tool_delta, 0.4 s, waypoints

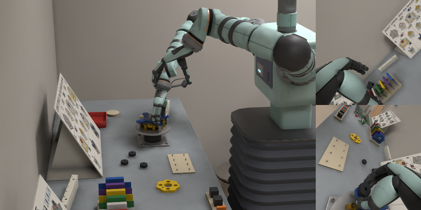R 11 743 1902, 1 100 1, -41 1 -91, 33, tips 13 16 104, 17 62 105, 3 62 106. L 44 455 1465, 0 100 0, 99 0 11, 81, tips 13 10 103, 18 -89 104, 3 -90 105. Base. Camera 859, 0 34 94, 100 0 0

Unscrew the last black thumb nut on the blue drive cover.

R503500500499501578501t500500500i500500500 L500500500500500500500
